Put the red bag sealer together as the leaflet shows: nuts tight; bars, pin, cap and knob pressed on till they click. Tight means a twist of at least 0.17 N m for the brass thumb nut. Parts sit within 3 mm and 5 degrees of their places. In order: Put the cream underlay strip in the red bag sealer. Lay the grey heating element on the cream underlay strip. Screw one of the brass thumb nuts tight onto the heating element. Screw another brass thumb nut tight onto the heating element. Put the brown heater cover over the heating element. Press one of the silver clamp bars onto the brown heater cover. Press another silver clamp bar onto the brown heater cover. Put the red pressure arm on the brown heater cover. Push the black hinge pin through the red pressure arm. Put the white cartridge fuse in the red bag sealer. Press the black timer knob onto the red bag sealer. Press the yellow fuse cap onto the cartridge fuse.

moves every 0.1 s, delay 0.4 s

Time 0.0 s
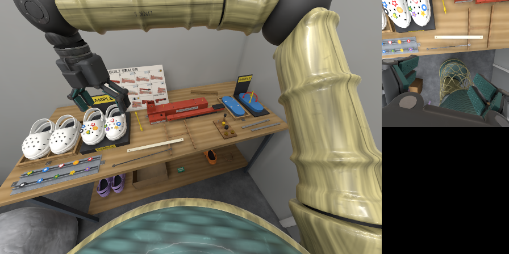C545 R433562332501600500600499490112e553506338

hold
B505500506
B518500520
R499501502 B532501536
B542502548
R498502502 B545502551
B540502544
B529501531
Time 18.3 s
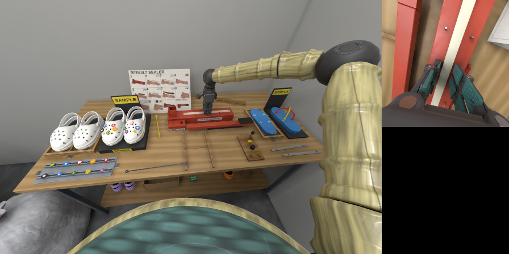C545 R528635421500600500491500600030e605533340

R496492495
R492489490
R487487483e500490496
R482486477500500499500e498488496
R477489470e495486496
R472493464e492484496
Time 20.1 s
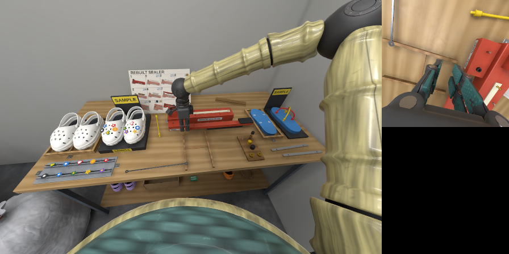C545 R488626370503600501491500600027e587511336

R469503460e468494501
R470507461e466495501
R471510463500500499500e464498502
R473514465e463501502
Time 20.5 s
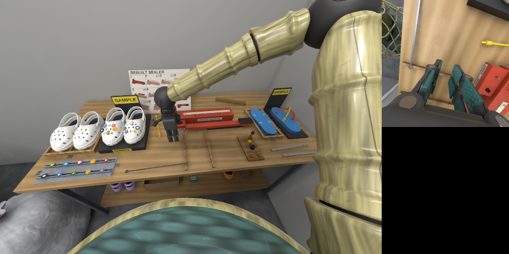C545 R474626353504600501491500600027e573506337

R478517472
R483518478
R489516485
R493513491
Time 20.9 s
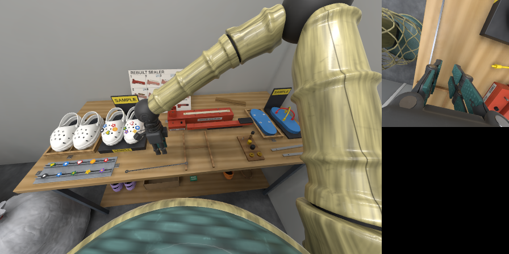C545 R462630338505600501491500600027e561504337

R497509496
R500506499
R500503500
hold
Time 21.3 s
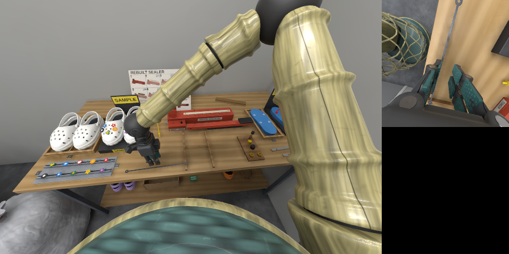C545 R455637329505600501491500600027e547506338

hold
hold
hold
R501502498500499500500
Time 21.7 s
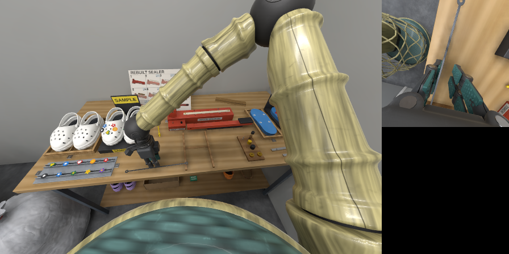C545 R455639329505600500491500600027e546506339

R502505496
R503509495e499506504
R503512495e497507505
R502514497500499500500
R500513498
R500510499500500500500
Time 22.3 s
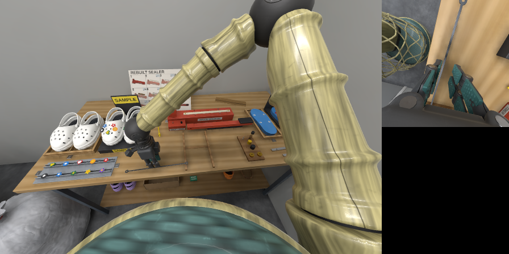C545 R455641328505600501490500599027e546507339

R500506500
hold
hold
R500500500500500500473
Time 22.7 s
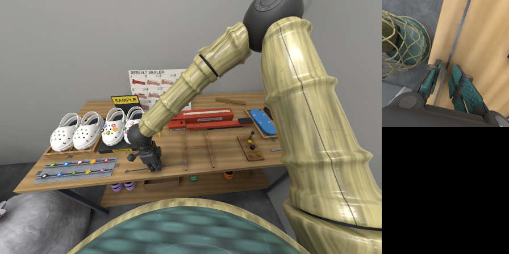C545 R456646327505600500489500599027e544510340

hold
hold
hold
hold
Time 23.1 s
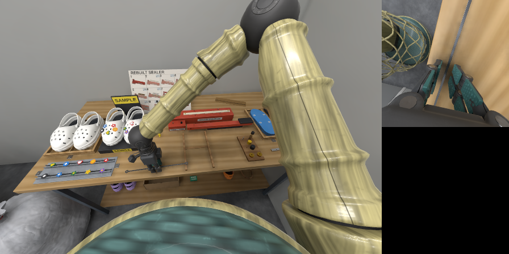C545 R456648327505600500489500599027e543510341

hold
R500497500
R501494501
R504491505
R508490511
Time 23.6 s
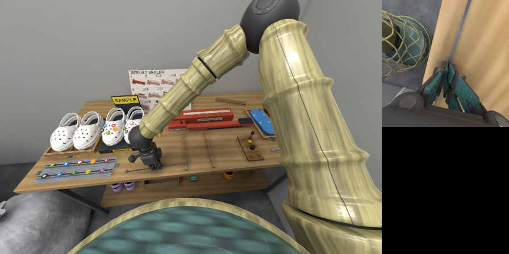C545 R456648327505600500489500599005e543510341

R514488520e526500501
R520487527
R526488534
R529490539500500501500e541502500
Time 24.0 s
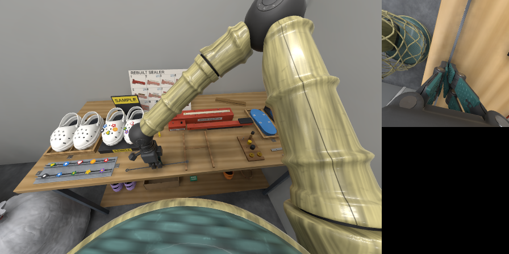C545 R458645329505600500489500599005e547509340

R531492542e542506501
R532492543500501500500e539506499
R531491542e536506498
R531492541e534506497
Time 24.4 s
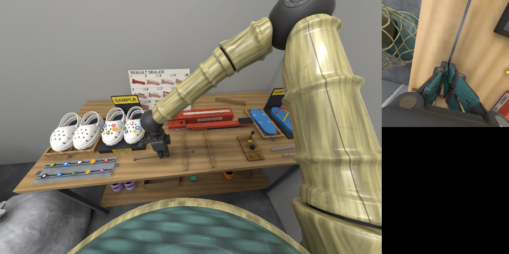C545 R467640341504600500489500599005e558508340

R531492542501500500500e531505496
R531491542e530507496
R531491542500500501500
R531492542
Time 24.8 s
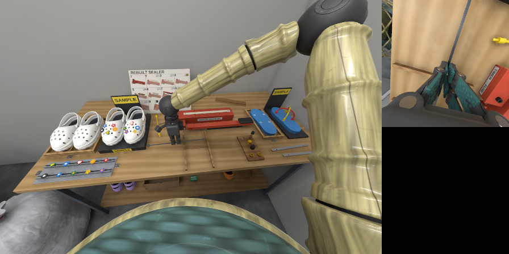C545 R481636360503600500490501600005e576512339

R531492542e522508497
R531492541e520509498
R531491542501501500500e518509498
R530491542e515509499
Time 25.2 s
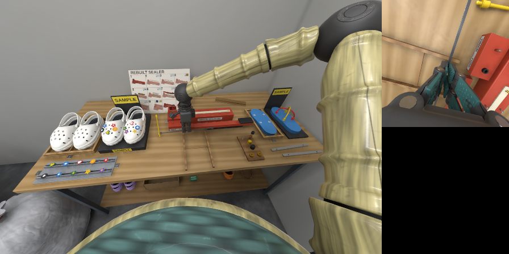C545 R497632380502600499490501600005e593516337

R530491542e513510500
R530492541500500501500
R528494538
R525496534
